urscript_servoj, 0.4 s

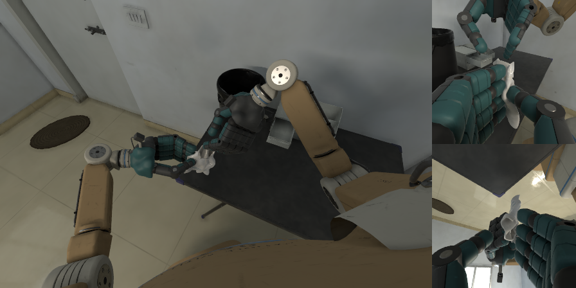R joints 14 27 114 70 -103 -142, 440 -161 999, 7 64 -77, -100 9 -1, 40, tips 0 -33 179, 43 33 183, 14 33 183, -14 33 183, -43 33 183. L joints 19 0 73 79 -97 3, 440 -56 935, -21 -96 -20, -98 20 6, 0, tips 0 17 180, 43 -7 184, 14 -7 184, -14 -7 184, -43 -7 184. Torso joints 599. Camera 88 -28 1488, 55 -20 -81, -35 -94 0
servoj([0.2461, 0.4733, 1.9932, 1.2194, -1.7919, -2.4830]) # right
rq_move(189) # right
set_thumb([0.000, -0.033, 0.179]) # right
set_index([0.043, 0.033, 0.183]) # right
set_middle([0.014, 0.033, 0.183]) # right
set_ring([-0.014, 0.033, 0.183]) # right
set_little([-0.043, 0.033, 0.183]) # right
servoj([0.3319, -0.0069, 1.2807, 1.3777, -1.6917, 0.0531]) # left
rq_move(255) # left
set_thumb([0.000, 0.017, 0.180]) # left
set_index([0.043, -0.007, 0.184]) # left
set_middle([0.014, -0.007, 0.184]) # left
set_ring([-0.014, -0.007, 0.184]) # left
set_little([-0.043, -0.007, 0.184]) # left
set_torso([0.599])

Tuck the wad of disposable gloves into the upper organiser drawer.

servoj([0.2758, 0.3611, 2.0019, 1.0706, -1.9037, -2.4846]) # right
rq_move(184) # right
set_thumb([0.000, -0.036, 0.180]) # right
servoj([0.3221, -0.0166, 1.3911, 1.2613, -1.7190, 0.1379]) # left
set_thumb([0.000, -0.011, 0.166]) # left
set_index([0.043, 0.007, 0.178]) # left
set_middle([0.014, 0.007, 0.178]) # left
set_ring([-0.014, 0.007, 0.178]) # left
set_little([-0.043, 0.007, 0.178]) # left
